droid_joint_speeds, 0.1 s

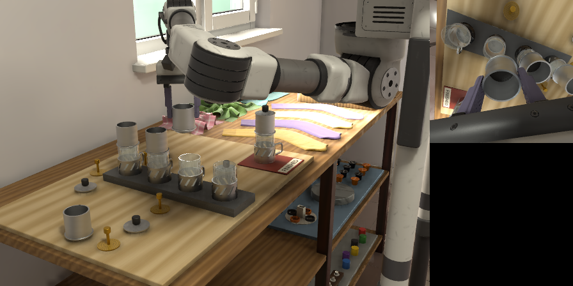R joints -71 99 76 120 76 98 8, 640 72 216, 0 0 -100, 86 52 0, 52. Torso joints 640. Base. Camera -30 996 540, 50 -80 -33, -85 -53 -2

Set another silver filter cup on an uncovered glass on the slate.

[-0.39, -0.13, 0.06, 0.26, 0.11, -0.04, 0.15, 0.58, 0.000, 0.000, 0.000, 0.00]
